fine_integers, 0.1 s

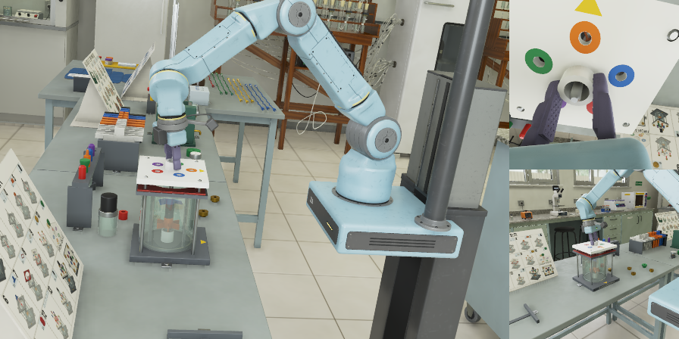R 577 124 999, -16 -7 -98, -36 93 0, 33. Base. Camera 664 1474 1421, -19 -94 -29, -98 16 12
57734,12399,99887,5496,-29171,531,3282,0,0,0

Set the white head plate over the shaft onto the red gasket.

57745,12408,98797,5485,-29171,563,2309,0,17,0
